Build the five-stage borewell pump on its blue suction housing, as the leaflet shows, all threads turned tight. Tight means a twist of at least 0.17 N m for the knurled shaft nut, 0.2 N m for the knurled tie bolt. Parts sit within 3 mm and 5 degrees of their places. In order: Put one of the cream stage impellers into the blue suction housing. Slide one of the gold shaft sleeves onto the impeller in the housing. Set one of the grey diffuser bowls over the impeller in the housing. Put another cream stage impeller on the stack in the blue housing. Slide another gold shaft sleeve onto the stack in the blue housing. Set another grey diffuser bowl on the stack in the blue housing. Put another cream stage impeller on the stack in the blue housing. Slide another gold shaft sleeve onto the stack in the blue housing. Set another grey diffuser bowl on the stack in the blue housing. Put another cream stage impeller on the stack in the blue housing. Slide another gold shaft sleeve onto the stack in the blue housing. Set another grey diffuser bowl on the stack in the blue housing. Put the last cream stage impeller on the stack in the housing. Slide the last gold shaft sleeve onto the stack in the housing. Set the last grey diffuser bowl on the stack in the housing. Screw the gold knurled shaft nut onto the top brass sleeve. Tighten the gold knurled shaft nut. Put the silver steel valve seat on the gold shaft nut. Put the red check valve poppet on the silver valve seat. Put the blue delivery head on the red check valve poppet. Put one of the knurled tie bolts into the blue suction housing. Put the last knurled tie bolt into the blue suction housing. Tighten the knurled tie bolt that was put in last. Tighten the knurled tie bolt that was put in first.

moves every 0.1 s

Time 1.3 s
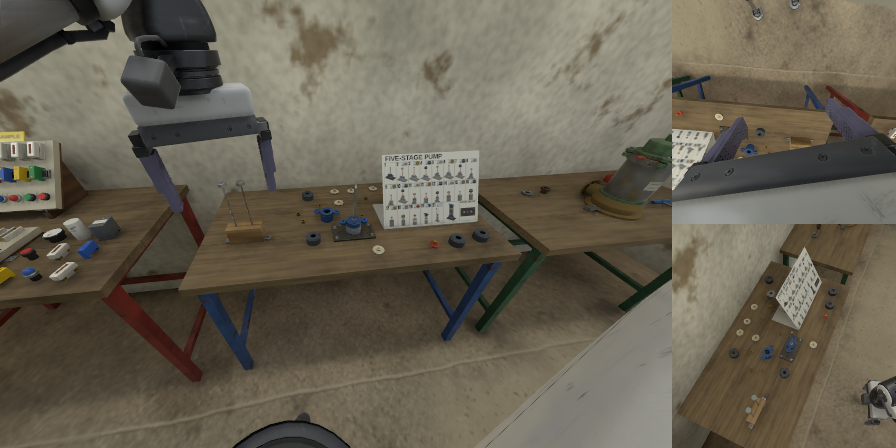C538 R463541318500600501410501455110e422527251

hold
R500498500
R500493500e500493500
R500486500e500485500
R500479500e500479500
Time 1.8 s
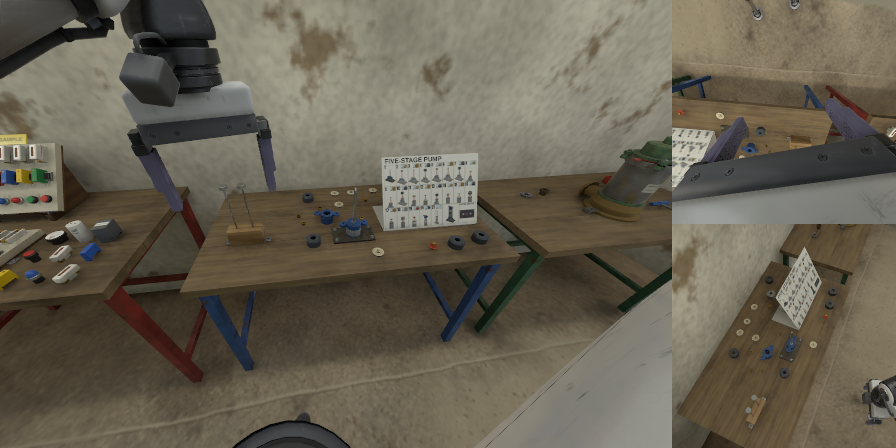C538 R463541318500600501410501455110e422528251

R500474500e501477501
R500474500e501476501
R500475500e501476501
R500477500e500477500
R500477500e500477500
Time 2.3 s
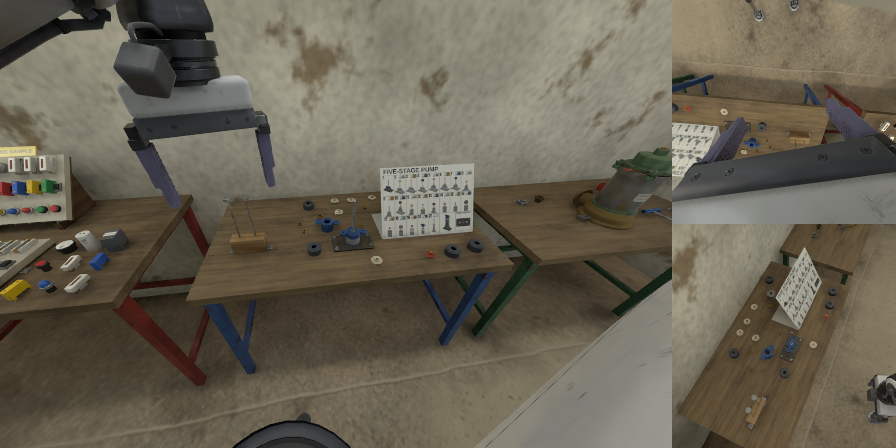C538 R463539318500600501411501455110e422527251

R500478500e500477500
R500477500e500477500
R500477500e500477500
R500478500e500478500
R500480500e500479500
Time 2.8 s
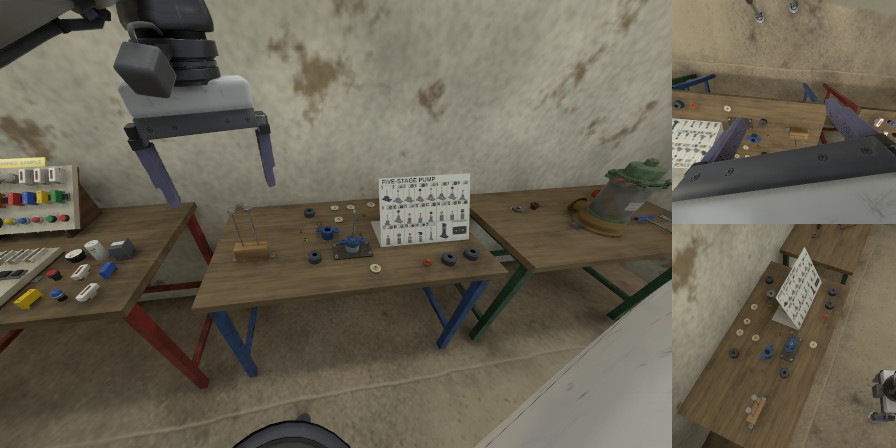C538 R463539318500600501410501455110e422527251

R500480500e500480500
R500483500e499481499
R500489500e498485499
R500496500
hold
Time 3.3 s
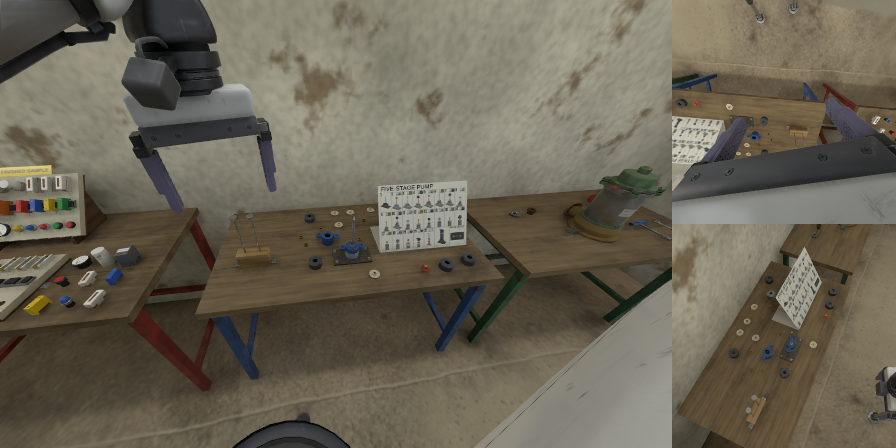C538 R463541318500600501410501455110e421527251

hold
hold
hold
B501500500
B505498498
B513495495
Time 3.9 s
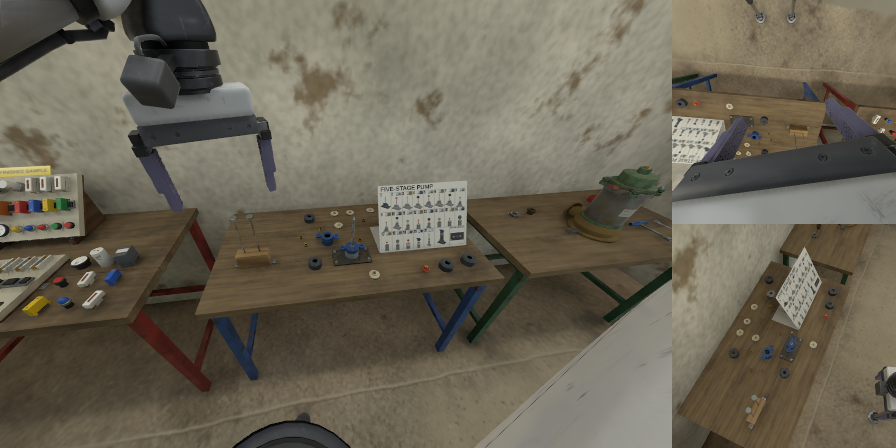C538 R463541318500600501411501455110e422527250

B522491492
B530487489
B536484486
B543481483
B549479481
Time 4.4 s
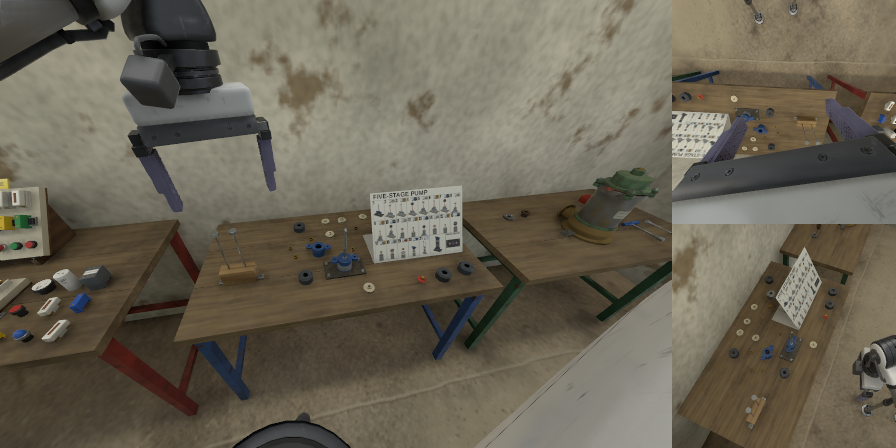C538 R463541318500600501411501455110e421527248

B555477479
B559475478
B563472476
B566471475
B568470474
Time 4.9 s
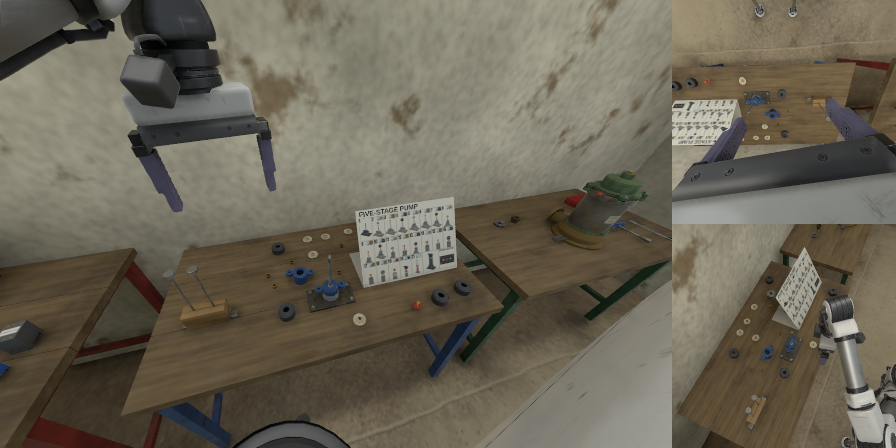C538 R463541318500600501411501455110e421527246

B569470473
B569470473
B568470474
B566471475
B564472475
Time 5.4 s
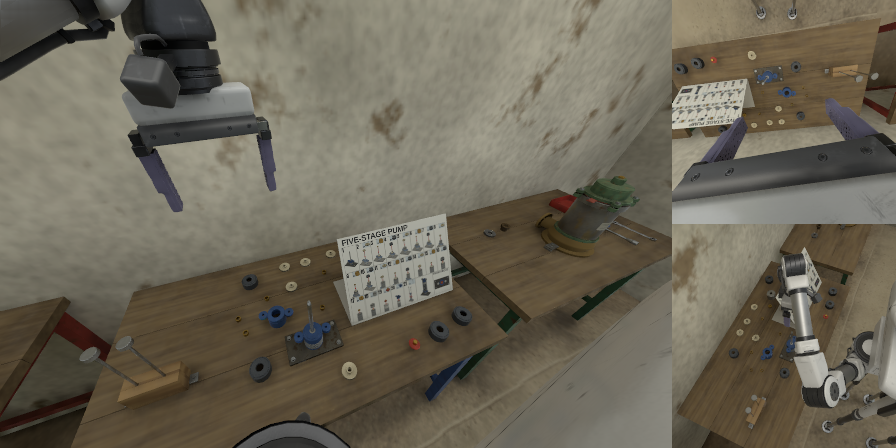C538 R463541318500600500411501455110e421527246

B561474476
B556475479
B551478481
B545481483
B538484485
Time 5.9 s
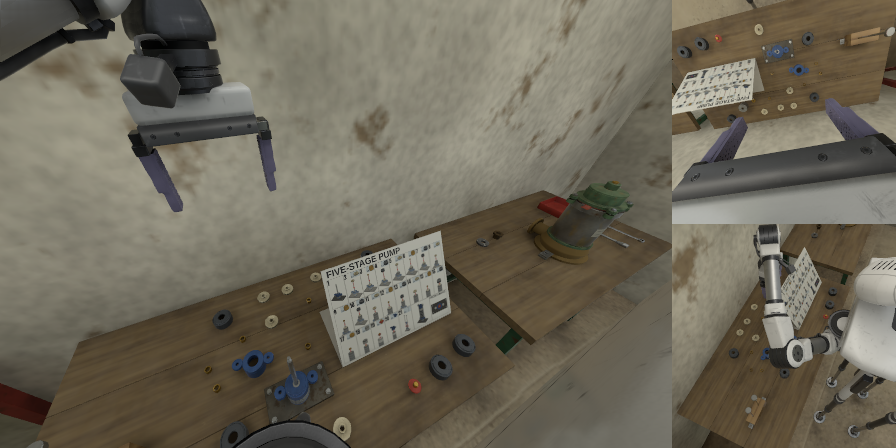C538 R463541318500600500411501455110e421527248

B531487488
B524490491
B516493494
B508496497
hold
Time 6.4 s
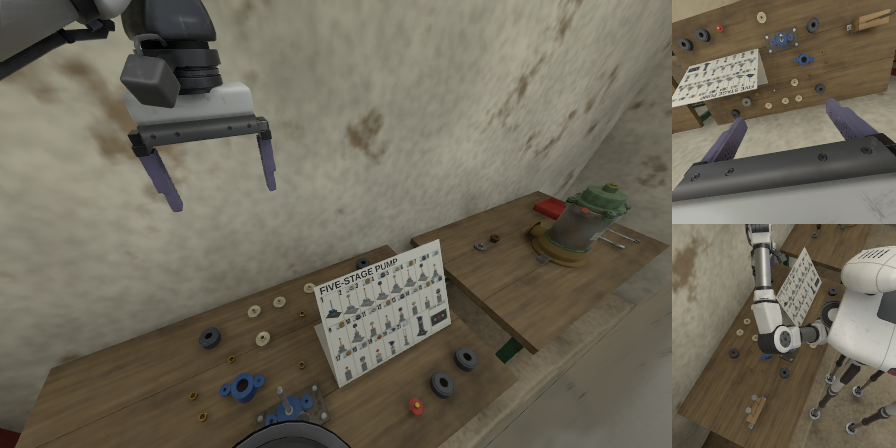C538 R463541318500600500411501455110e422527250

hold
hold
hold
hold
hold
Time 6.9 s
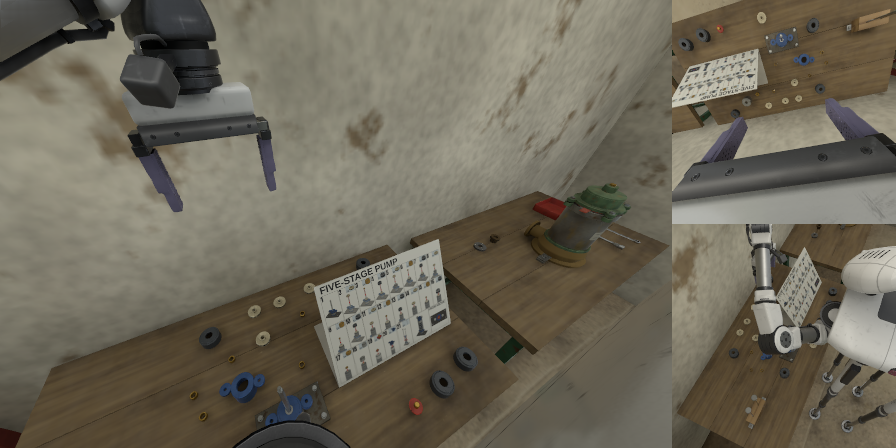C538 R463541318500600501411501455110e422527250

R497513503497496499500
R493528507495492498500
R490542511493489496500e491512502
R488550513492486495500e490515502
R487554513492485494500e489518503
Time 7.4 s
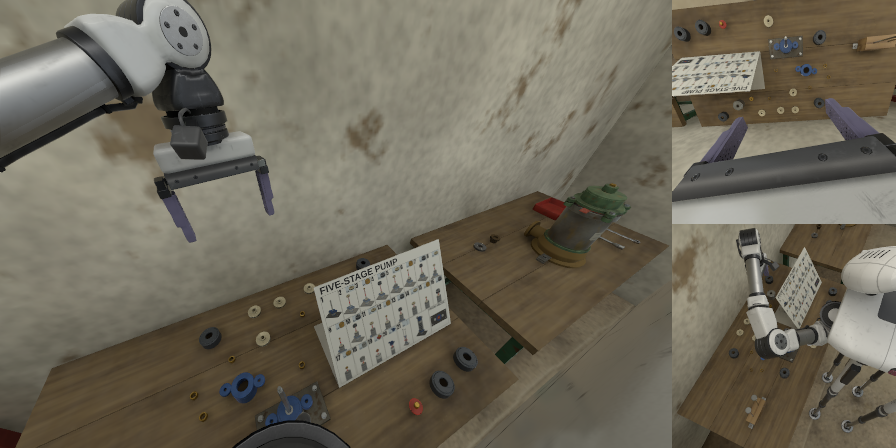C538 R459559322507599490420500440110e418531252

R487554513492485494500e488520505
R487553514493484494500e488521505
R487554514494484494460e488523505
R487554514494484493460e488525505
R487553514494484492460e487527505
